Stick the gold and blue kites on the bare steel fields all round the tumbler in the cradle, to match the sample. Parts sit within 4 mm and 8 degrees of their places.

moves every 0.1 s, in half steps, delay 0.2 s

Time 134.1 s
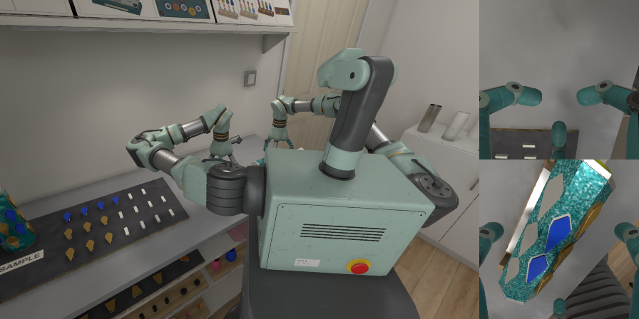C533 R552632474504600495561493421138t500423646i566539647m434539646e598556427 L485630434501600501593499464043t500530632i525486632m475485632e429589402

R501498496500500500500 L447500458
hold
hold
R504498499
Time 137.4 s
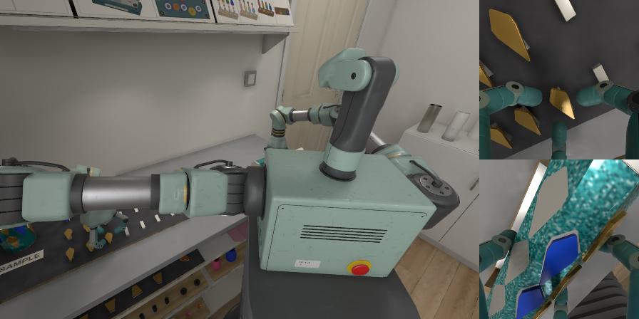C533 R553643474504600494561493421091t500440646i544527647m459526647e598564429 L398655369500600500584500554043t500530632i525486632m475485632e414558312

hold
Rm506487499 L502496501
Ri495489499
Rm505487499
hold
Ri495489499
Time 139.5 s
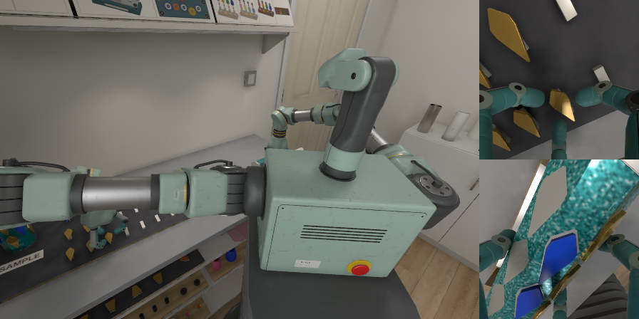C533 R553643474501600499561498421091t500439646i544526647m458526647e600563429 L398656369500600500584500555038t500528632i522487632m478487632e414558312

R505500494542500533500 Lt500496500i496502500m504502500
R502502493542500533500 Lt500496500i496502500m504503500
R502504493542500533500 Li496502500m504503500
R500506494542500533500 Lt500496500i501500500m501501500
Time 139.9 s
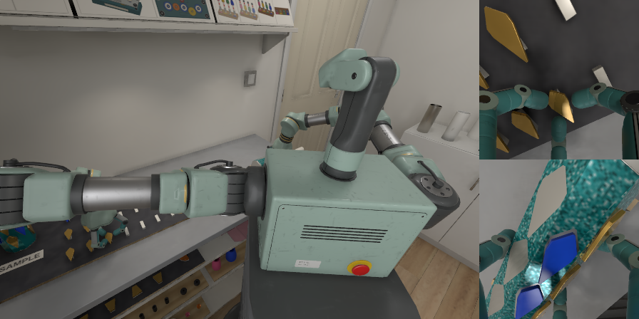C533 R553644475485597520559525423091t500439646i544526647m459526647e616561428 L398657369500600500584500555028t500524632i518489632m482489632e414558312

R500508494541500531500 Lt500496500i501500500m499500500
R500512494538500530500 Lt500496500
R500512494533500527500 Lt500496500
R501508496525500520500 Lt500501500m501501500
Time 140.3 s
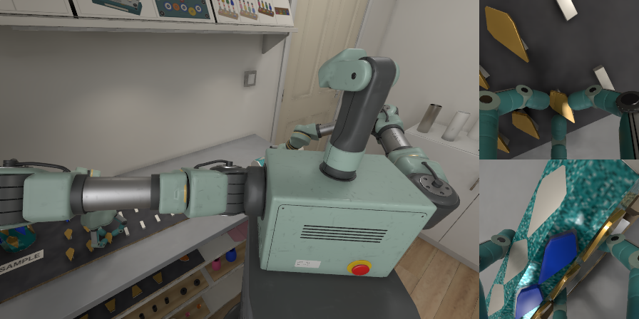C533 R553646475469586541552552432091t500439646i544526647m459525647e629564426 L398657369500600500584500555024t500519632i518490633m483490633e414558312

Lt500499499i497502498m504503498
Lt500497497i494504496m507504496
Li493504496m507505495
Lt500496498m506505496
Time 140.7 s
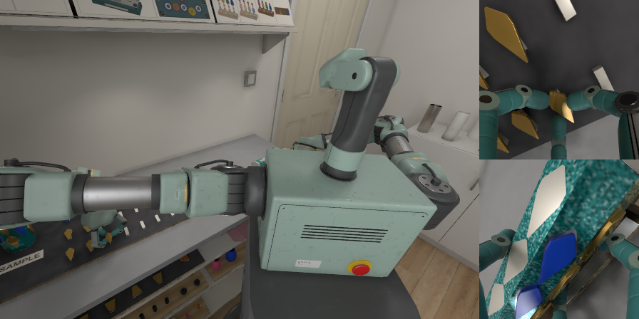C533 R553647475461576552546565439091t500439646i544526647m459525647e637572425 L398657369500600500584500555023t500518632i518490632m483490633e414558312

Li495503497m503504497
Lm503504498
Li497504498
hold
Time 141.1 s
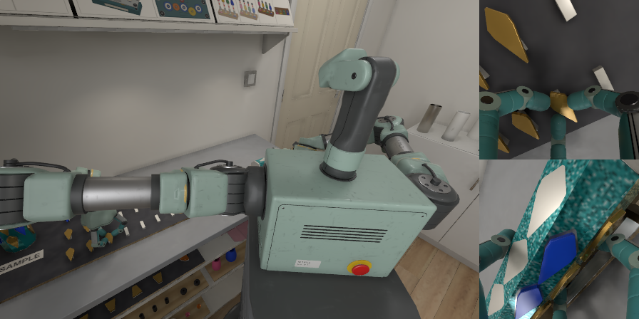C533 R552647475460576552546565440091t500439646i544526647m459525647e637573425 L398657370500600500584500555021t500519633i516490632m485490632e414558312

hold
hold
Rm505488498
hold
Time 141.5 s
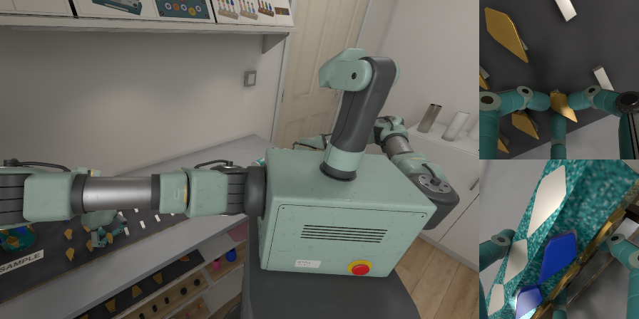C533 R553647475461576552546565440091t500439646i544526647m459525647e637573425 L398657369500600500584500555021t500519633i516490632m485490632e414558312

Rt500511500i495493499m505493499 L501494498e498508501
Rt500504500i498497500m502497500 L507476502500502500500t500495497i497505498m502504499
R501498498t500499500i501500500m499500500 L515454508500508500500
Rt500498500i502501500m498501500 L542430527500518500500
R503496497t500497500i503501500m497501500 L568414546500530500500
R503494497t500496500i504501500m496501500 L598414568500538500500e494482529
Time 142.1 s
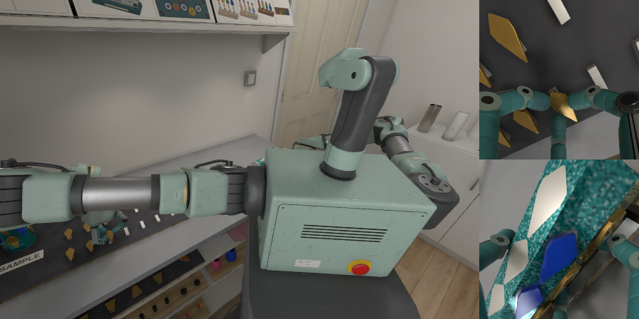C533 R552647475461576552546565440094t500437646i545527647m458527647e637573425 L399653370500600500585499553021t500519633i516490632m485491633e414558311

R505492494t500492500i513506500m484507500 L617422581500542500500e485496548
R509480487t500488501i522511499m474512499 L629436588500544500500t500494496i497506497m502504498e477512570
R517466480498500499500t500489500i519510499m477511499e512462492 L634444591500546500500t500493495m503505497e471528590
R533440479494500495500t500495500i510506499m489506499 L639454592500546500500i496507496
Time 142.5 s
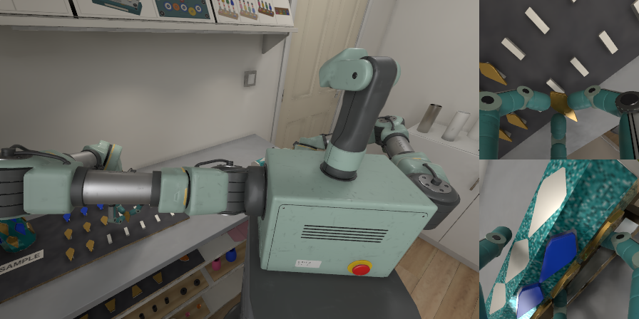C533 R553647475460576552546565440111t500430646i553531647m449531647e637573425 L414640382500600500594500534021t500519633i516490632m485491633e414554315

R555422487492500494500m498501500 L641460593500546500500
R581416513489500491500m501499500 L642466595500546500500
R606424539486500490500m501499500 L642468597500546500500t500494496i497506497m501504498
R622438565484500490500 L644472596502544499500i498505498m500504499
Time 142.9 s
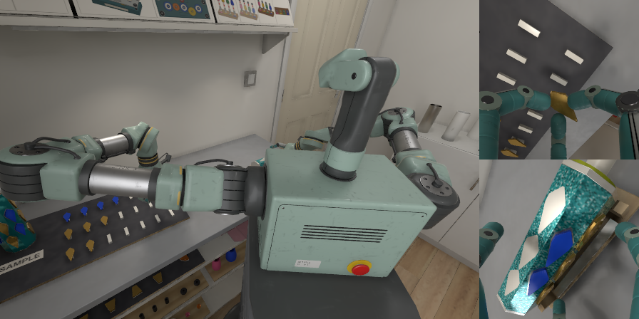C533 R558637472462578550547563438139t500423647i567539646m432539646e641564423 L436633397500600500600500509021t500519633i516490632m485491632e409560331

R629452580484500490500 L644476596501544498500e536640708
R630466590484500488500 L644478596501544498500i497505497m501504498
R631478594484498488500 L645478598500544500500m501503499
R630486596484498488500 L647480597500546500500i498504498e591522690
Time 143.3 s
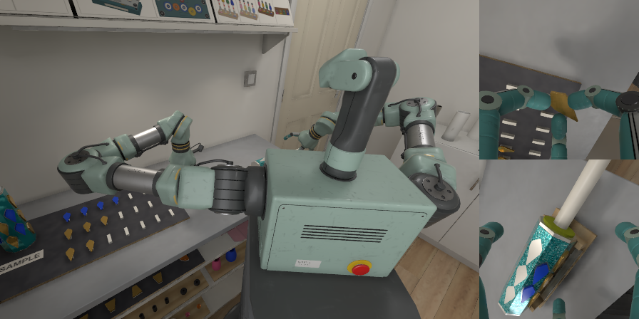C533 R578629483468584543551554433139t500423647i567539646m433538646e648554417 L458629413500600500599500484022t500519633i517491632m485491633e409581360

R627492595484498488500 L646484595501546502500e601490674
R617494590484498490500 L639486592501544502500
R606496581486500490500 L629488586501542502500
R579496562491500492500 L626492585500540500500
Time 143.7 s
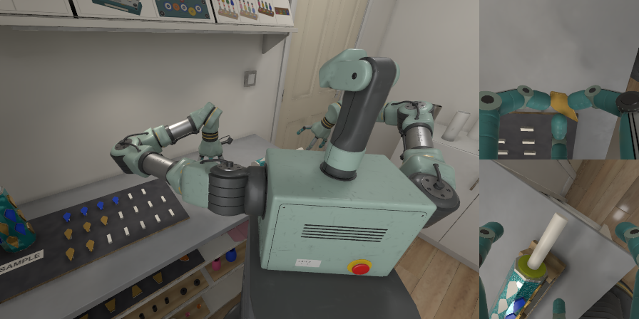C533 R599627499474590535554544429139t500423647i567539646m433538646e649557417 L482626430500600500591500459022t500519633i517491632m485491633e422588392

R548496533 L629494588502542499500
L637498592502544499500
L642498595502544499500i497505497m502504498e641490593
L644502596502546499500t500493496i496506497
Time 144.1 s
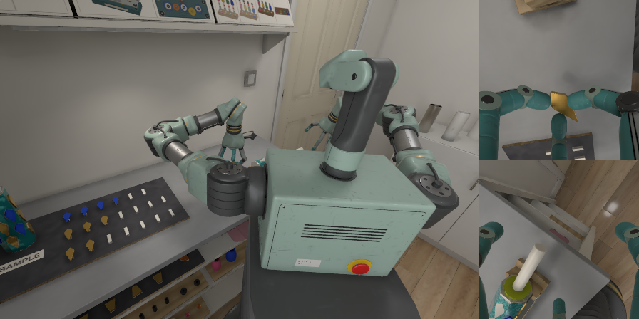C533 R611627509477593530556538426139t500423647i567539646m433538646e641563422 L502626445500600499579500439022t500519633i517491632m484491633e439585412

R501498498500500500500 L642508597502546499500t500493495i496506496m503505497
L632518589502544499500
L614528578502538499500
L584530556502530499500
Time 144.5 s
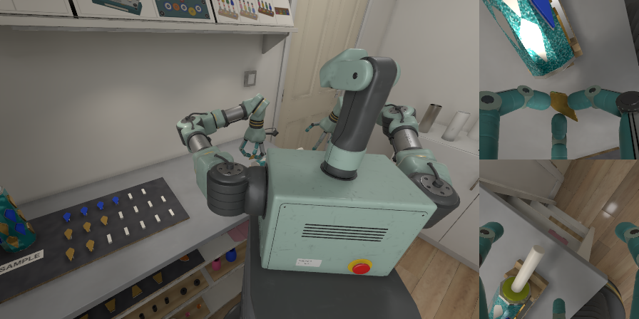C533 R612627510477593530556538426139t500423647i567539646m433538646e640563422 L525626461499600499561500421022t500519633i517491632m485491633e462582427

R498496494 L547520532
hold
L503502503501502498500t500493496i497505497m502504498
Lt500494496i498504498m501503499
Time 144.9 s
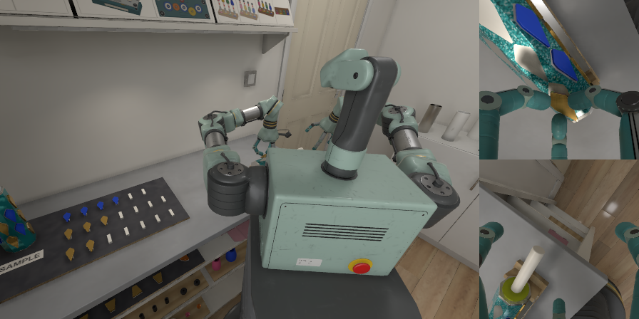C533 R612627510477593530556538426139t500423647i567539646m433538646e640563423 L539631470499600500548500412022t500519633i517491632m484491633e480581432

L499498498
hold
hold
R496498495
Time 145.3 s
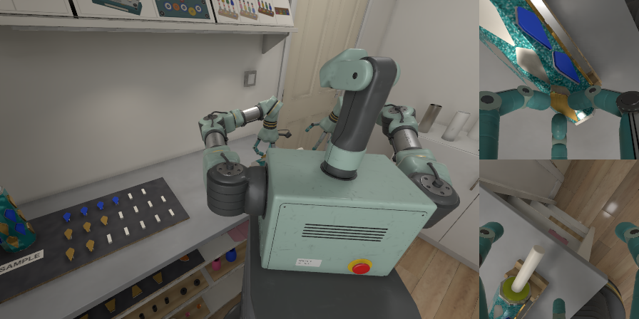C533 R612627510477593530556538426139t500423647i567539646m433538646e640563423 L539631471500600500548500412022t500519632i517490632m484491633e480582432

L497496497
hold
R496498495
hold
L499498496
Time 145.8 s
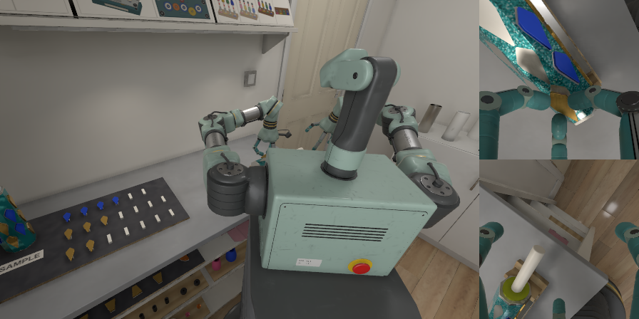C533 R611627509477593530556538426139t500423647i567539646m433538646e640563423 L539631471500600500548500412022t500519632i517490632m484491633e480582432

hold
L497500497
L497510497
L495522497
L495530497
L497530497502498499500
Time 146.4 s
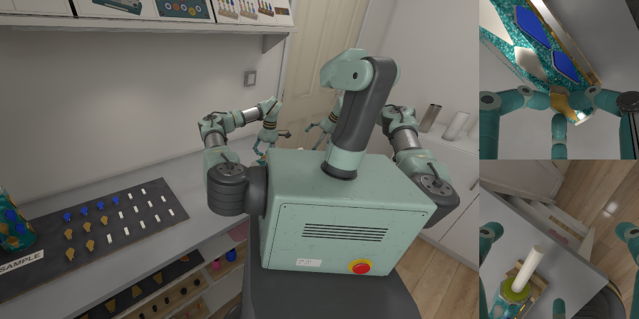C533 R611627509477593530556538426139t500423647i567539646m433538646e640563423 L539632471500600500548500412022t500519632i517490632m484491633e480582432

Le504524499
L499508496
L499506496500500500500i497505497m502504498
Lt500494497i496506497m503505497
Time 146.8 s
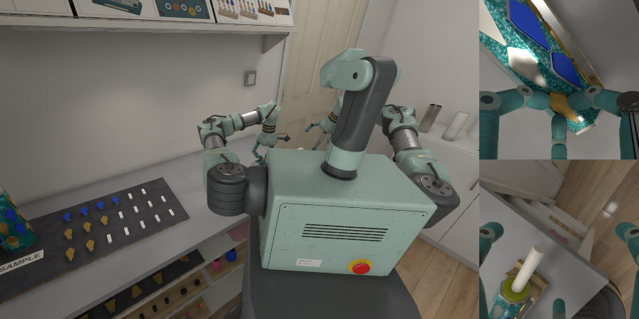C533 R611627509477593530556538426139t500423647i567539646m433538646e640563423 L538636470500600501548501412022t500519632i517490632m484491633e479585432

L498506499t500493497i495507496m504505497
hold
Lt500497498i497503498m502503498
L498504499t500500499i499500500m501500500
L498502499t500502500i501499500m499499500
L499498498t500503500i503498500m497498500
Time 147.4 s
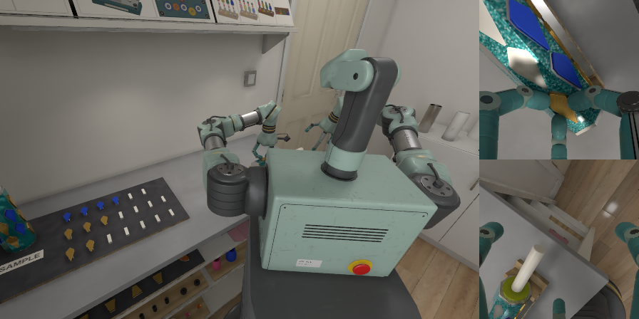C533 R611627509477593530556538426139t500423647i567539646m433538646e640563423 L538636470500600501548500412022t500519631i517490632m484491633e479586432

L499492496t500504501i504498500m495497501
L499482496t500508501i508495501m490494501
L489474491500498500500t500507501m490494500
L472466483500494500500i505498500m494497500
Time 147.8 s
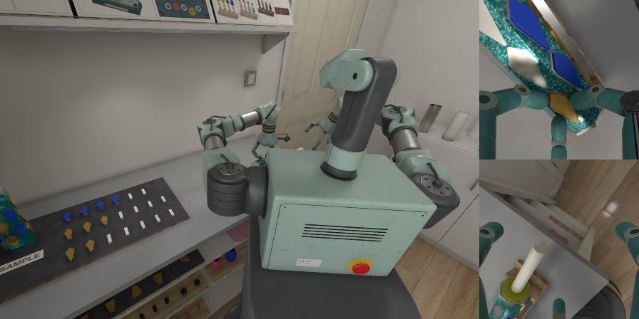C533 R611627510477593530556538426139t500423647i567539646m433538646e640563423 L538636471500600500548500412029t500523631i520488632m481489632e479586432

L443466469500486500500m498499500
L410470450500476500500i501500500
L380476434500466500500e383510458
L360484426500460500500
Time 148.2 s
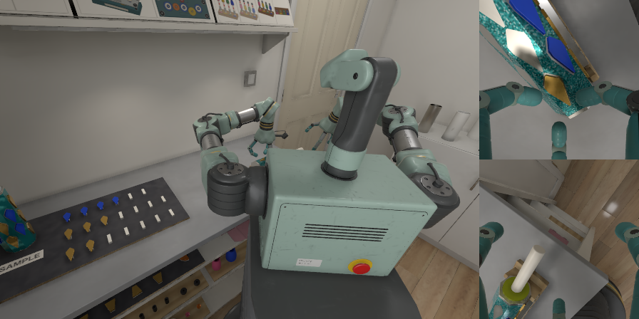C533 R611627509477593530556538426139t500423647i567539646m433538646e640563423 L533631468500600501552500415043t500529632i525486632m474485633e475583431

L352488420498456501500
L349494416498454501500
L349496416498454501500
L347500417498456501500e374514396
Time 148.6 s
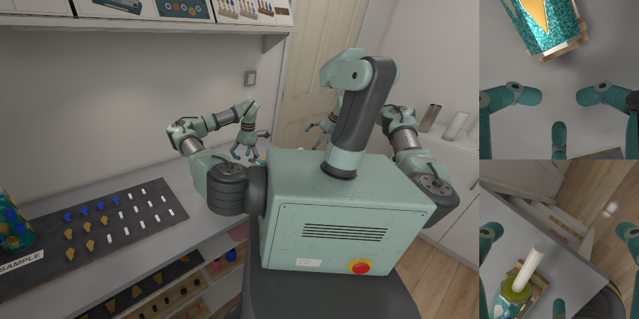C533 R611627509477593530556538426139t500423647i567539646m433538646e640563423 L511629456500600501569500428043t500529632i526485633m474485633e455585423

L349502416498456501500
L349504416498454501500
L349506416500454500500
L349508416500454500500
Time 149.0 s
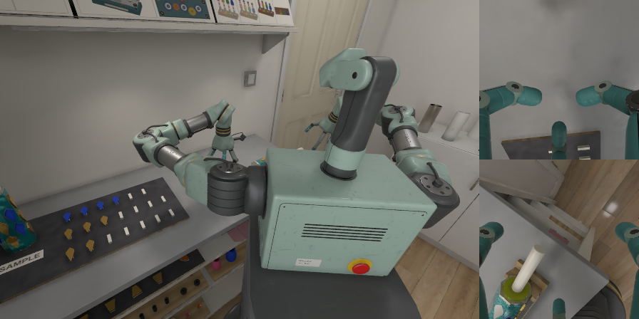C533 R611627509477593530556538426139t500423647i567539646m433538646e640563423 L487629443500600500585500448043t500529632i526485633m474485633e433587406

L349510416500456500500
L349510416498456501500
L349512416499456502500
L352514418499454502500
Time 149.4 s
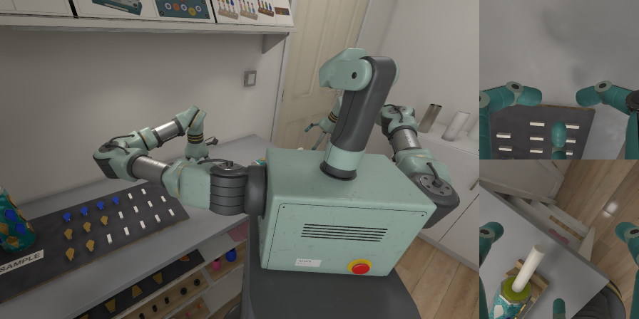C533 R611627509477593530556538426139t500423647i567539646m433538646e640563423 L462631430501600501596499471043t500529632i526485633m474485633e416586382

L352516418501454502500
L352518418500454500500
L352520418500456500500
L352524418500454500500
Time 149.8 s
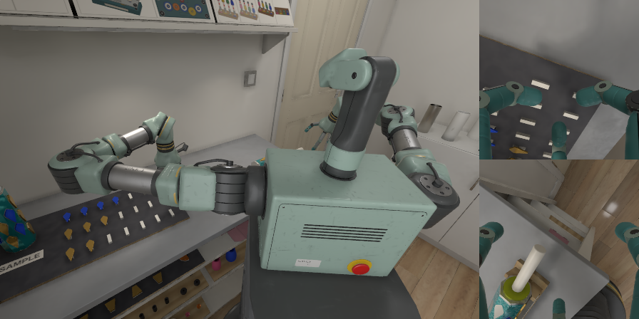C533 R611627509477593530556538426139t500423647i567539646m433538646e640563423 L437634416500600500600500496043t500529632i526485633m474485633e408577355

L352528418501454502500e508456410
L352534418501454502500e509468428
L354542419501456502500e508482445
L358552420501456502500e505494463
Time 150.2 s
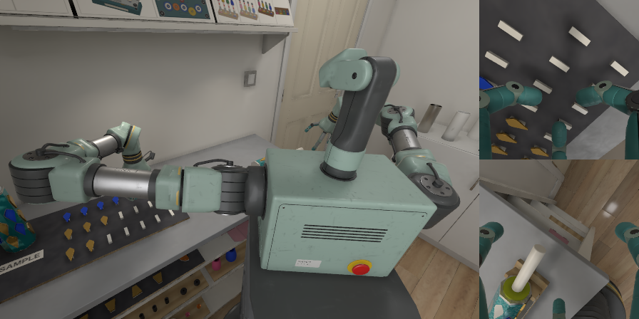C533 R611627509477593530556538426139t500423647i567539646m433538646e640563423 L413639403501600500598499522043t500529632i526485633m474485633e408566336

L374562430501458502500
L399574443501462502500
L431566460501470502500
L464542478
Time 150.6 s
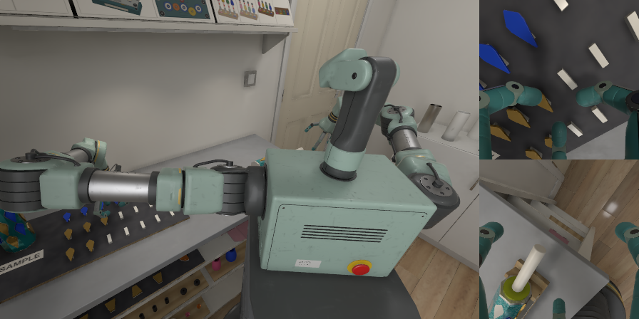C533 R611627509477593530556538426139t500423647i567539646m433538646e640563423 L391648391501600500589499545043t500529632i526485633m474485633e409564327

L486518490t500501501
hold
hold
hold
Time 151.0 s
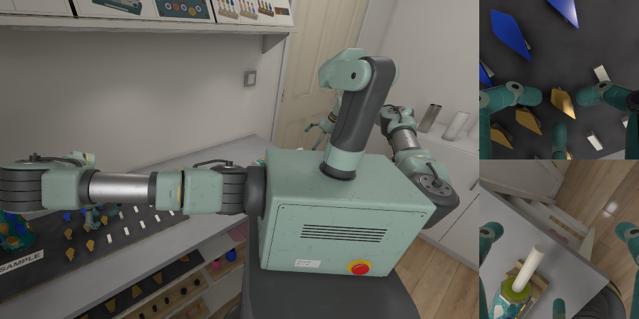C533 R611627509477593530556538426139t500423647i567539646m433538646e640563423 L384655388500600500584500554044t500529632i526485633m474485633e409566328

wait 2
L504496499
L504496501
hold
L504496499
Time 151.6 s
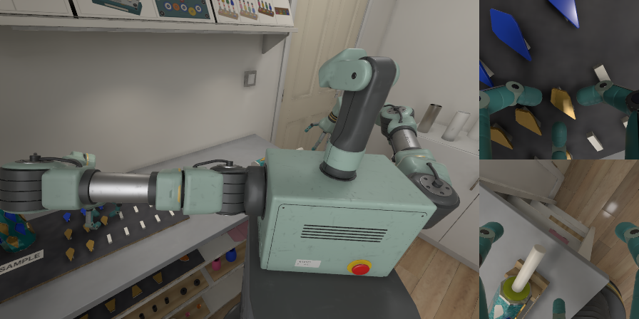C533 R611627509477593530556538426139t500423647i567539646m433538646e640563423 L384655388500600500584500554044t500530633i526485633m474485633e409566328

hold
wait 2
L501502498500498500500t500494500i496502500m504502500
L501506498500496500500
L501508498i496502500m504503500
